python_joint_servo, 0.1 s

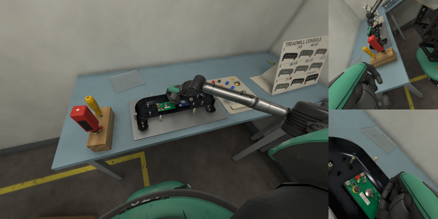R joints 48 55 -62 102 46 -47 30, 532 -184 22, 3 5 -100, 93 35 5, 0, tips 18 35 106, 19 54 108, 7 44 68, -10 41 60, -22 40 54. L joints 43 108 -46 98 141 -78 -87, 342 460 223, -1 0 -100, -26 97 0, 16, tips 17 -25 107, 17 -68 108, 6 -43 74, -10 -41 66, -21 -39 59. Torso joints 274. Base. Head -15 47. Camera 116 -20 516, 59 -18 -79, -25 -97 2
right.servo_j([0.843, 0.958, -1.074, 1.788, 0.809, -0.817, 0.518])
right.gripper.move(0.000)
right.move_thumb(0.018, 0.035, 0.106)
right.move_index(0.019, 0.054, 0.108)
right.move_middle(0.007, 0.044, 0.068)
right.move_ring(-0.010, 0.041, 0.060)
right.move_little(-0.022, 0.040, 0.054)
left.servo_j([0.745, 1.892, -0.794, 1.706, 2.463, -1.362, -1.525])
left.gripper.move(0.016)
left.move_thumb(0.017, -0.025, 0.107)
left.move_index(0.017, -0.068, 0.108)
left.move_middle(0.006, -0.043, 0.074)
left.move_ring(-0.010, -0.041, 0.066)
left.move_little(-0.021, -0.039, 0.059)
torso.move(0.274)
base.move(0.000, 0.000, 0.000)
head.move(-0.258, 0.815)

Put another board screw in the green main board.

right.servo_j([0.840, 0.957, -1.075, 1.785, 0.806, -0.812, 0.517])
right.move_thumb(0.017, 0.038, 0.105)
right.move_index(0.019, 0.052, 0.106)
right.move_ring(-0.010, 0.041, 0.061)
right.move_little(-0.021, 0.040, 0.054)
left.gripper.move(0.015)
base.move(0.000, 0.000, 0.001)
